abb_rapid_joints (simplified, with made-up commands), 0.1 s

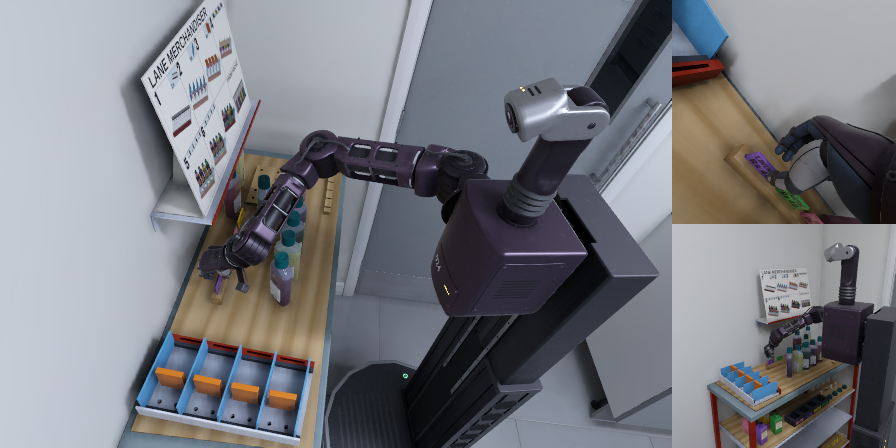R joints 77 35 -105 88 37 -70 78, 576 -186 83, -5 -26 -97, 98 -19 0, 20, tips 13 23 105, 20 56 105, 5 55 105, -8 34 56, -18 33 50. Torso joints 783. Base. Camera 448 432 954, -15 -66 -73, -99 10 12
MoveAbsJ [76.9,35.0,-105.3,87.7,36.7,-70.1,78.3], v10, fine, tool0;
g_MoveTo 20.1;
Set_thumb [12.7,22.9,104.5];
Set_index [19.7,55.8,105.0];
Set_middle [4.9,55.4,105.2];
Set_ring [-8.1,33.9,55.8];
Set_little [-17.8,32.6,50.2];
Set_torso [782.8];
Set_base [0.0,0.0,0.0];

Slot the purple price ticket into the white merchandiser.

MoveAbsJ [76.7,35.0,-105.4,87.6,36.4,-69.9,78.4], v10, fine, tool0;
g_MoveTo 20.4;
Set_thumb [12.6,22.7,104.5];
Set_index [20.1,56.3,105.6];
Set_middle [4.6,55.9,105.3];
Set_ring [-8.2,33.2,55.2];
Set_little [-17.3,32.6,49.7];
Set_base [-0.1,0.1,0.0];
